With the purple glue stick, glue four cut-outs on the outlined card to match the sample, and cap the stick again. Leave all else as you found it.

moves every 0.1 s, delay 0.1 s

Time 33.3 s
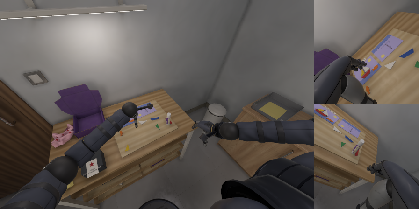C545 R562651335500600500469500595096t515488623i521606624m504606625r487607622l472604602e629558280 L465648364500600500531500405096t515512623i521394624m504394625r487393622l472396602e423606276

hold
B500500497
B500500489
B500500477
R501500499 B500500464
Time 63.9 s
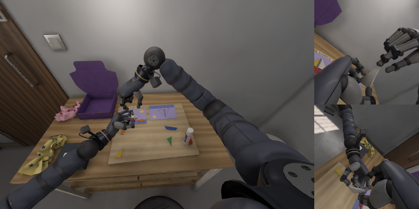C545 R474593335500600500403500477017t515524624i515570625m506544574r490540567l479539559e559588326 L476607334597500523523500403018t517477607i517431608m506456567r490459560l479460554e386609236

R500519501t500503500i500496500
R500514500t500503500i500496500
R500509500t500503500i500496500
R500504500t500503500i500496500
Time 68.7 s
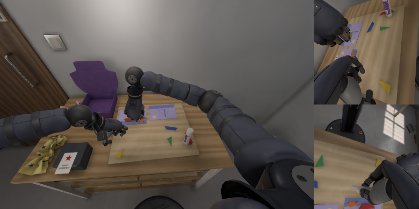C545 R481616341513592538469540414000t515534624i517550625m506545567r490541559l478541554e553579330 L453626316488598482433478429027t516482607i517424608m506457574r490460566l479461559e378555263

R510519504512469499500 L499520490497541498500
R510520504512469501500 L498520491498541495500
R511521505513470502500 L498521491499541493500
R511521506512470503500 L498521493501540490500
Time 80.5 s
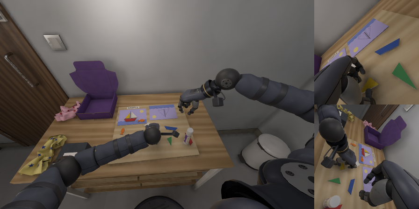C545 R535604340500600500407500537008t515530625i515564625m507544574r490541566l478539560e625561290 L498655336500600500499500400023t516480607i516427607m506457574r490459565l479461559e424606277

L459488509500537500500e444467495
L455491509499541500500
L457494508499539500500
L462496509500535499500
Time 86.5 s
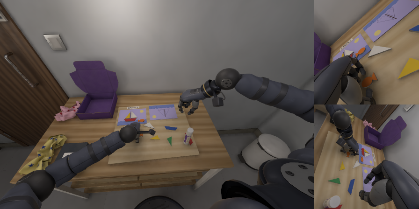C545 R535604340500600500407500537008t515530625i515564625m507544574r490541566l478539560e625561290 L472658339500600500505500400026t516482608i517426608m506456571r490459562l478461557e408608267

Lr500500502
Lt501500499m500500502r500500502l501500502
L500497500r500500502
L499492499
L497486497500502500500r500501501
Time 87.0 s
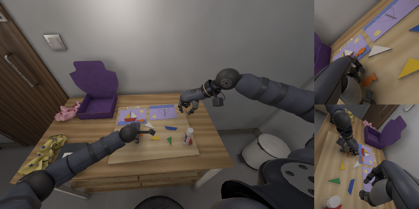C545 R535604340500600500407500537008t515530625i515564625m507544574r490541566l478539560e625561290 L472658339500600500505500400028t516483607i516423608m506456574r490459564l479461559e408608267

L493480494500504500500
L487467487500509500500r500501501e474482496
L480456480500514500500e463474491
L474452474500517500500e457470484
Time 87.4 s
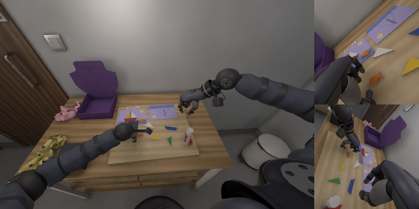C545 R535604339500600500407500537008t515530625i515564625m507544574r490541566l478539560e625561290 L469648336500600500499500400028t516483607i516423608m506457574r490460566l479461560e402604266

L470453470499519499500
L469457469499521500500
L470463470499521500500
L476476476499517500500
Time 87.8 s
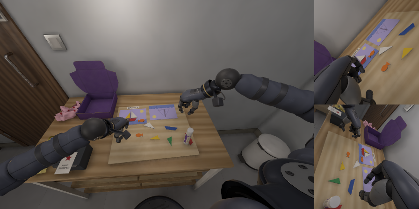C545 R535604340500600500407500537008t515530625i515564625m507544574r490541566l478539560e625561290 L458629325500600501472501404028t516483607i516423608m506457574r490460566l479461560e383591257

L484488483499511499500
L492496492500506499500
L497499498500502500500
L500500500
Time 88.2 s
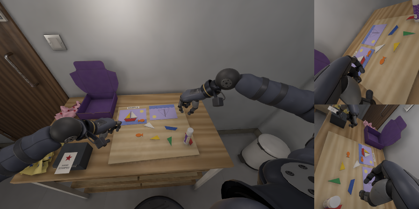C545 R535604340500600500407500537008t515530625i515564625m507544574r490541566l478539560e625561290 L450622317500600500456500410028t516483607i516423608m506457574r490460566l479461560e375584247

hold
B500500499
B500500490
B500500474
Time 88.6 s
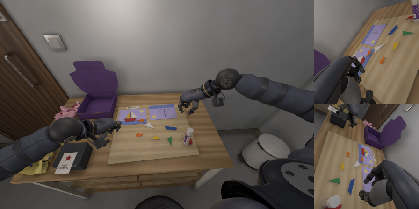C545 R535604340500600500407500537008t515530625i515564625m507544574r490541566l478539560e625561290 L450622317500600500455500411028t516483607i516423608m506457574r490460566l479461560e375584247

R502500500 B500500455
L502499501 B500500442
L503499501 B500500436
R501500499 B500500438
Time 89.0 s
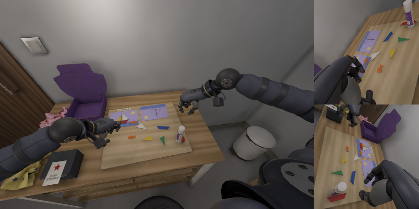C545 R535604339500600500407500537008t515530625i515564625m507544574r490541566l478539560e625561289 L450622317500600500455500411028t516483607i516423608m506457574r490460566l479461560e375584247

B500500445
B500500458
L499500499 B500500476
R498500500 L498500499
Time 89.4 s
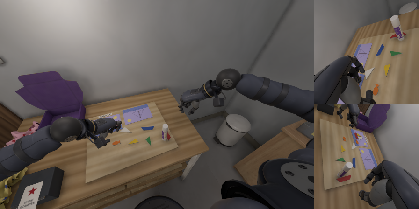C545 R535604339500600500407500537008t515530625i515564625m507544574r490541566l478539560e625560289 L450622317500600500455500411028t516483607i516423608m506457574r490460566l479461560e375584248

hold
hold
hold
hold
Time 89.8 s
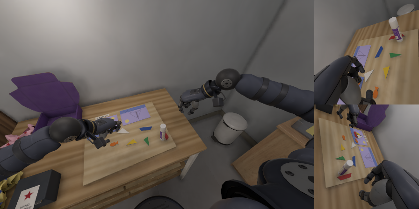C545 R535604339500600500407500537008t515530625i515564625m507544574r490541566l478539560e625561290 L450622317500600500455500411028t516483607i516423608m506457574r490460566l479461560e375584247

R493502498500498500500t500496500i500503500 L502500502500498496500t499503502i499497502
R482505496500497500500t500488500i500512500 L503501504500495490500t498505504i499495505
R468510493500494500500t500483500i499517500 L505503508500490481500t499504504i499496504
R457516491500492500500 L507504510500486473500
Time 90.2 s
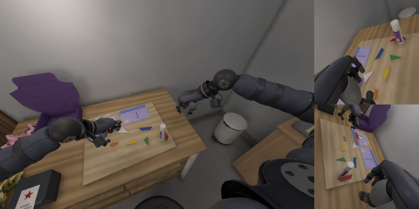C545 R533605339500600500407500536011t515528625i515565625m507544574r490541566l478539560e623562292 L450622318504600500457502410031t516485608i516421609m506457574r490460566l479461560e374585246

R454521490500491500500i500507500 L509504512500484469500
R458524491500492500500 L511505513500484467500
R470521493500494500500 L513506513500483467500t500500501
R483516495 L515506513500483466500
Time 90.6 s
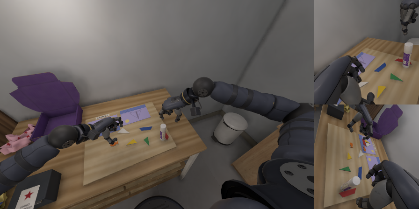C545 R516612335500600500403500525034t515513625i515581625m507544574r490541566l478539560e612573305 L456623322542591504479514403036t515488611i515418612m506457574r490460566l479461560e376593237

R493508498501499500500 L517507513500483466500
L518508514500482467500
R500500500 L521508515500482467500
L523508516500483467500
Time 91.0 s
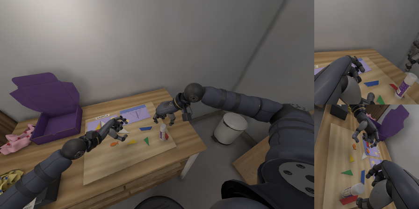C545 R509618334500600500402500521035t515513625i515581625m507544574r490541566l478539560e608576308 L465625330580555522516515402036t515488612i515418612m506457574r490460566l479461560e385609229

R501500500 L526508517500484469500
L528508517500485473500
L524506514500489480500
L518503510500494488500
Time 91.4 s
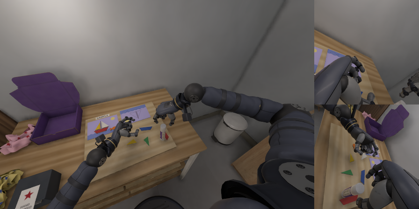C545 R509618334500600500402500521035t515513625i515581625m507544574r490541566l478539560e609576307 L476627337589516542542500409036t515488612i515418612m506457574r490460566l479461560e412630222

L509501506500497495500
hold
hold
hold
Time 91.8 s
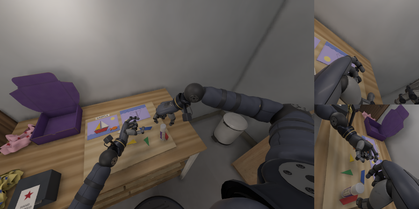C545 R509618334500600500402500521035t515513625i515581625m507544574r490541566l478539560e609576307 L480627340588506547547495412036t515488612i515418612m506457574r490460566l479461560e423634222

hold
Lt500502502i500497504m500500504r500500501
Lt502509509i502489511m499498521r500502512l500501504
Lt503517511i503482511m498478541r499491538l501500525
Lt498520508i505483507m498445544r497456553l497477545
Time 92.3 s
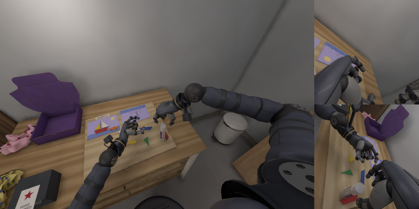C545 R509618334500600500402500521035t515513625i515581625m507544574r490541566l478539560e609576307 L480627340588506547547495412041t516491616i515413618m506457582r490461570l479461561e423634222

Lt499514502i505492502m499447527r498439540l491443539
Lt499506500i503496500m500461508r499450515l492443518
Lt500503500m500483500r500474500l496463498
Lr500487498l500483493
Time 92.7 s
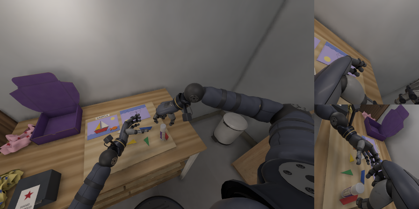C545 R509618334500600500402500521035t515513625i515581625m507544574r490541566l478539560e609576307 L480627340588506547547495412095t515510623i520396625m504405626r487412624l473423610e423634222

hold
R500501500t500505500i500496500 Lt500491501i500504501m500504499r500503499l501515504
R499509499t500513500i500488500 Lt500483501i500511501m500512499r500512500l501512506
R498517499499499501500i500488500 Lt500484501i500514501m500512500r500512500
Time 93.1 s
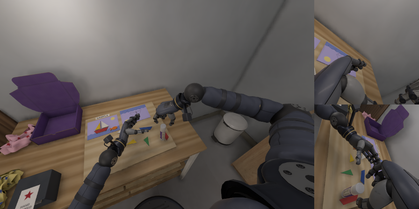C545 R509618334500600500402500521035t515513625i515581625m507544574r490541566l478539560e609576307 L480627340588506547547495412096t515511623i521395624m504394626r487394622l472398603e423634222

R499519499t500507500 Lt499487500i500511500m500513500r500512500l501506501
R500515500t501512497i501488497m500500499r500500499l501501499 Li500511499m500513500r500512500
R500510500t500502500i500497500m499500500r499500500l501500500 Lt500494500i500501500m500501500r500505500l500499500
R500505500t501510498i501490498m500500499r500500499l500500499 Lt501477497i500509500m500504500r500504500l499499500
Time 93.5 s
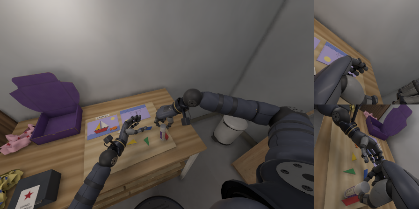C545 R509625333499600499402500520015t515526624i515568625m507543574r490541566l479539560e608579306 L480627340588506547547495412064t515491624i521412625m504412625r488412622l473415609e423634222

Rt503528490i504473490m500500497r500500497l500500498 Lt500497500i500503500m500501500r500503500l500502500
R500502500t506543478i508459477 Lt501481497i500514499m500509499
Rt505542479i508460478m500500497r500500497l501501497 Lt500510501i501500500m500504500r500502500
Rt505539481i508461480m500500497r500500497 Li500498500
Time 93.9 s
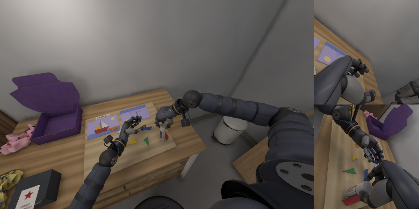C545 R508626334499600500402499520011t515529624i515565625m506544571r490540564l479539558e608579306 L480627341588506547547495412045t515478623i521420625m504416625r488417622l473415609e423634222

Rt504535484i507464483m500500497r500500497l501501498 Li500495500
Rt503530488i505469487m500500497r500500497l500500498
R500499500t502524492i504475491m500500497r500500497l500500498 Lt500502500
R500495501t501518494i503480493m500500497l500500498
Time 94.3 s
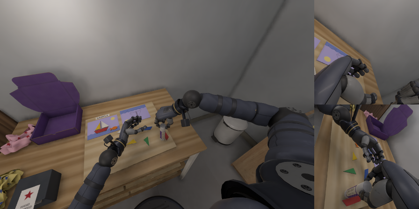C545 R508626334499600500402499520010t515529624i515566625m507544568r490540560l479540555e608579307 L480627341588506547547495412054t515487624i521418625m504418625r488417622l473415609e423634222

R497487503500501500500t500514496i502484495m500500497r500501497l500501498
R491478506t500506498i501492498m500500497l500501498
R481474511500502500500t500503499i501496499m500501498e482495518
R472474516500504499500t500505499i501494499m500501500r499501500
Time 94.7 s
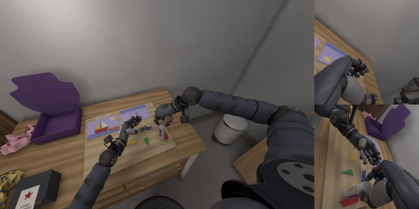C545 R507621335499600500402499521012t515527624i515566625m507544564r490541557l479541552e607578308 L480627340588506547547495412055t515488624i521418625m504418625r488417622l473415609e423634222

R463480517500505499500t501511498i502490498m500501501l500500501 L499500500
R458486515500504500500t502519495i503482495
R459492507500503500500t503528490i504473490r500501500
R463495498501502500500i504473489l500500499
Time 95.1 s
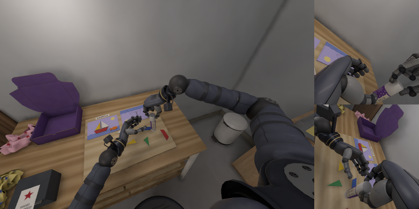C545 R492613341500600499404500526013t515528624i516566625m507545564r490542557l478541552e592579319 L480627340588506547547495412055t515488624i521418625m504418625r488417622l473415609e423634222

R468497491t502525492i504475491m500500499r500501499l500501499
R473499488t501517495i503483495m500501498r500501498l500501498
R476500487t501509498i502491498m500501498
R477500487500501501500t500507499i501493499m500500499
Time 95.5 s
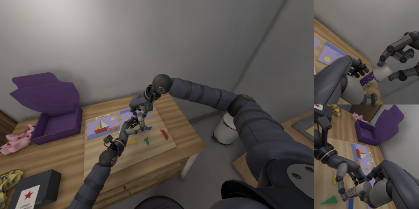C545 R478611339500600500404500528012t515528624i515565625m507545563r490543556l478542551e579580325 L480627340588506547547495412055t515488624i521418625m504418625r488417622l473415609e423634222

R477499487t501505499i501495499m500499501r500500501l501499501
R479499488t500504499i500496499m500499503r500499503l501499502
R484500491m500499504r500499503l501499503
R490500495m500499504r500499503
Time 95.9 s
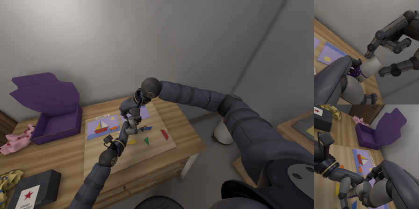C545 R469611334500600500404500529014t515527624i515566626m507545563r490543557l478541552e570582327 L480627340588506547547495412055t515488624i521418625m504418625r488417622l473415609e423634222

R496500497l500499502
Rt501505499i501494499
Rt501506499
Rm500501500l501500499
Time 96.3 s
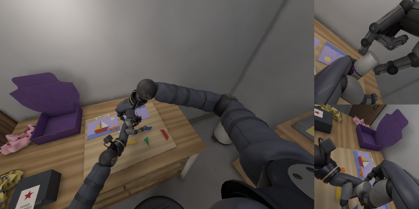C545 R466611332500600500404500529013t514527624i515566625m507544567r490542560l478540554e567582327 L480627340588506547547495412055t515488624i521418625m504418625r488417622l473415609e423634222

Rr500500499 Li500507500m500508500r500507500
Li501510502m499511503r499513501
Rt500505499 Li501520496m500519494r499520496
Rt500504499i500495498r500500501l500500501 Li501520495m501519493r500520494
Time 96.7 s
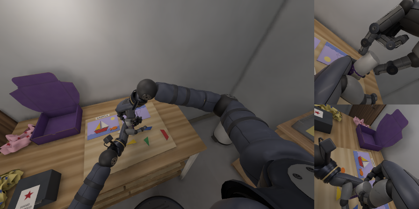C545 R466611332500600500404500529014t515527624i515566626m507544567r490542559l479540553e567582327 L480627340588506547547495412046t515488624i521426626m504427627r487427622l473416609e423634222

Li500520493m501519491r501519493
Rm500499501 Li499518491m501517489r502517491
Rt500508499i501493499 Li498517490m500516488r502516490
Rt501513497i502489497m500500499r500500499l500501499 Li497516489m500514487r502515488
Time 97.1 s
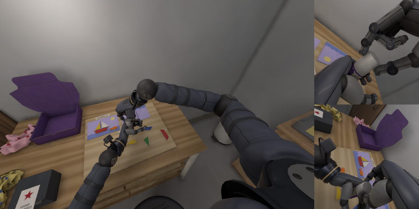C545 R466611332500600500404500529014t515526624i515566625m507544567r490542560l479540554e567582327 L480627340588506547547495412023t515488624i522450618m505450616r488449614l472416609e423634222

Rt501514497i502487497m500500497r500501497l500501498 Li498513489m500513486r501513487
Rt501512497i502488497 Li499508490m501511485r501512486
Rt501510498i501490498m500501497l500501498 Li500504493m501510485r502510486
Rt501508498i501492498r499501498 Li500502494m500506487r502509485
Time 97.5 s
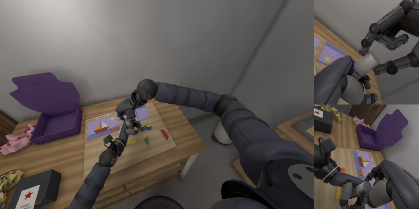C545 R466611332500600500404500529012t515527624i515565625m507544565r490542558l478541553e567582327 L480627340588506547547495412006t515488624i519468603m505467597r490468597l473416609e423634222

Rt501507498i501493498r499500499 Li500502494m500502490r501505487
Rm500500501r500499501l501499501 Li500501494m500499493r500502490
R499500500t501515496i502486496m500499502r500499502 Li500501494m500498494r500499493
R498500499t502523493i503478492r500500501 Li500500494m500498494r500498494
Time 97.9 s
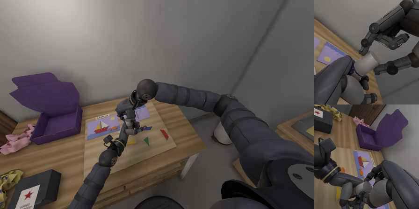C545 R466611332500600500404500529013t515527624i515566625m507545563r490542557l478542552e567582327 L480627340588506547547495412002t515488624i519470595m506472582r492476580l473415609e423634222

Rt502524492i503477491m499500500r500501499l500501500 Li500500494m500497494r500498494
Ri504477492m500501498l500501499 Li500500494m500497495r500498494
Li500499494m500497495r500497495
R500499500r500500499l500500499 Li500499494m500497495r500497495
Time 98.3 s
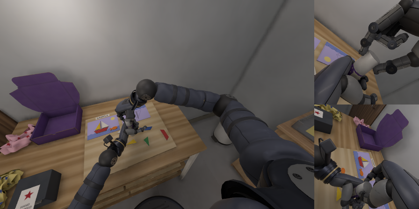C545 R466611332500600500404500529012t515528624i515565625m507545564r490543557l478542552e567582327 L480627340588506547547495412004t515488624i519471586m506468574r492473571l473415609e423634222

R500498500 Li500499494m500496495r499497495
R499496500 Li500498494m500496495r499497495
R499495500 Li500498495m500496496r499496496
R500493500t503526491i504475490e499494502 Li500498495m500496496r499496496
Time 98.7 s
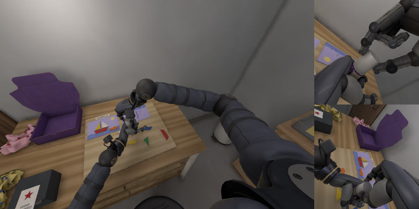C545 R465611332500600500404500529012t515528624i515564625m507545563r490543556l478542551e567582327 L480627340588506547547496412006t515488624i519469578m506465570r491469565l473415609e423634222

R500492500t503531488i505471487e500494502 Li500497495m500496495r500496496
R500492500t504536485i506467484e499494502 Li501497495r500496495
R500492500t505540481i507463481 Li501497495
R499492499t506544478i507460477
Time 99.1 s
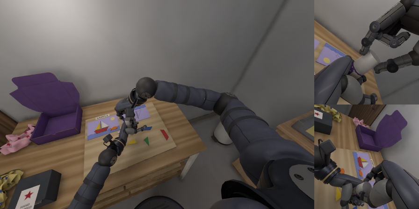C545 R466609332500600500404500529011t515528624i517564625m507545563r490543556l478542551e567581328 L480626341588507547548496412009t515488624i520465571m506464569r491467564l473415609e423634222

Rt507547473i508456472
Rt507543478i508459477r500501499 Li500497496
Rt507546474i509456472 Lm500496495r500496495
Rt507544475 L501500500501500500500i500497496
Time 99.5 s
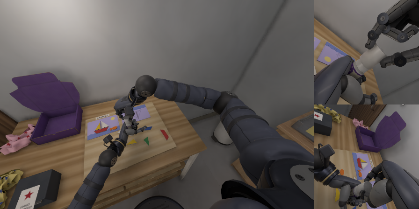C545 R465607332499600500404500529010t514530624i515565625m507545563r490543556l478542551e567580328 L480627340588506547547495412009t515488624i520463569m505464569r491467564l473415609e423634222

Rt506539481i508459478m500500499 Li500497495r500497494
R500500500t505531487i507465484m500501498r500500499l500501499 Lm500497495
Rt503522492i504474490m500500499 Li500497495m500497494r500497494
R499500501t501508498i502491498m500500501l501500500
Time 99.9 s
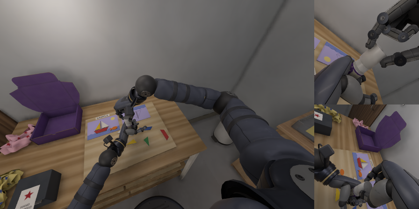C545 R465607332500600500404500529010t515530624i515566625m507545562r490543555l478542551e567580328 L480628340588506547547496412010t515488624i520463569m505464568r491467563l473415609e422634222

R498500501t499501499i500501500r500500501l500499501 L500499500
R498497500
R499494500
R500489500t501503500i501497500m499498511r500497510l501498509
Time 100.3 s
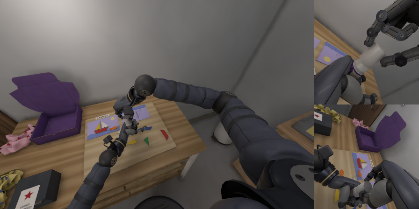C545 R465607332500600500404500529014t515528624i515568625m507545563r490543556l478542551e566579328 L480627340588506547547496412009t515488624i520463569m505465568r491468562l472415609e422634222

R500486500t502515497i502484496m499498509r500497508l502498507
R500487500t504529490i505470489m500500504r500499504l501499503
R500492500t504536484i506464483m500500497r500500497l501501498
R500496500t503530488i505471488
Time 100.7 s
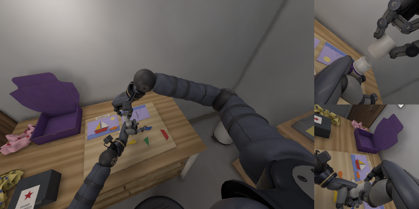C545 R465602332499600500404500529010t515530624i515566625m506544570r490541563l479540557e565577329 L480627340588506547547496412009t515488624i520463569m505465568r491468562l472415609e423634222

Rt503524491i504476491m500500497r500500497l501501498
Rt502518495i501482494m500500497r500500497l500500498
Rt503513497i500486496m500500497l500500498
Rt503508498i500492498m500500497r500501497l500500498
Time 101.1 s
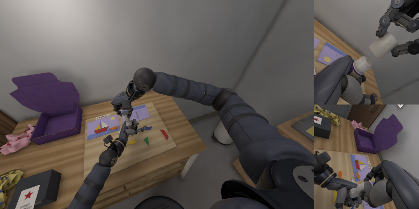C545 R465601332500600500404500529010t514530624i516566625m506543566r490541559l479540554e565577329 L480627340588506547547496412009t515488624i520463569m505465568r491468562l472415609e423634222

Rt502507498i500494498m500501498l500501498
R500499500t501505499i500496499m500501500r499502499e499501501 L500499500e501505501
Rt500504499i500496499m500501502r499501501l500500501e498503502 Le502510501
Rt500506499i501493499r500500502e498505502 Le503514501
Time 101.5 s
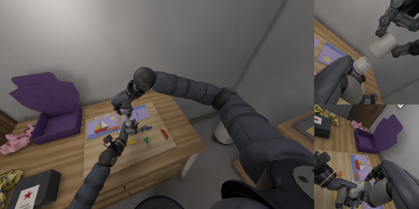C545 R465600332500600500404500529012t516529624i515567625m506544564r490542557l479541552e565576330 L480627340588506547547496412009t515488624i520463569m505465568r491468562l472415609e423634222

Rt500509498i501491498m500500501r500500501e497506503 Le504516501
Rt500510498i501490498m500500499r500501499l500500499e496508503 Le504519502
R500499499t500508498i501492498l500501498e496509503 Le505521503
Rt500506499i501494499e496509503 Le505521504
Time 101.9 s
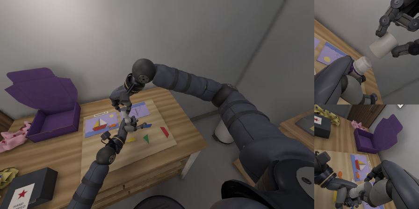C545 R465593332500600500404500529011t515529624i515567625m506544565r490542558l478541553e564571331 L480619340588506547547496412009t515488624i520463569m505465568r491468562l472415609e424634222

Rt501504499i501495499m500500501r500500501l501500501e496509503 Le505521505
Ri501496499m500500502r500499502l501499502e496509503 Le504521506
Rt500503499i500497499m500500503r500499503l501499503e496509502 Le504521506
Rt500503499m500500504r500499503e496508502 Le504519506
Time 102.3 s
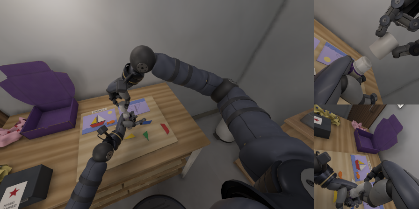C545 R465584332500600500404500529012t515529625i515567625m506544566r490542559l479541553e562567332 L480610340588506547547496412009t515488624i520463569m505465568r491468562l472415609e426634224

R500500500t500505499i501495499l500499502e497507502 Le503516506
Rt500509498i501491498m500500501e497506501 L500500500e502513505
Rt501514496i502486496m500500498r500500498l500500499e498505501 L500500500e502511504
R500501500t501516495i502484495m500500497l501501498 L500501500e501507503
